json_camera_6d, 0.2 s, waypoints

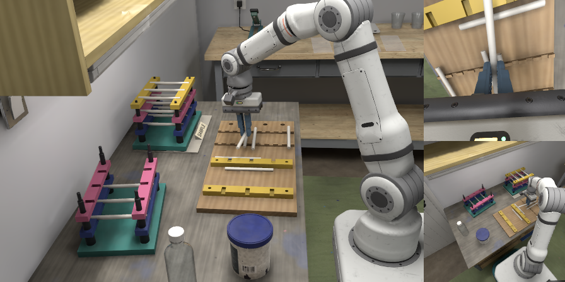R 103 -29 1330, 15 87 46, -94 -3 35, 8. Base. Camera 706, -6 -87 -49
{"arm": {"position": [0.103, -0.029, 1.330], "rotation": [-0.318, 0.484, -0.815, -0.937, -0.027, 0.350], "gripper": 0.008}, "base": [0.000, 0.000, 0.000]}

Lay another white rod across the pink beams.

{"arm": {"position": [0.097, -0.016, 1.279], "rotation": [-0.465, 0.456, -0.759, -0.875, -0.106, 0.472], "gripper": 0.000}, "base": [0.000, 0.000, 0.000]}
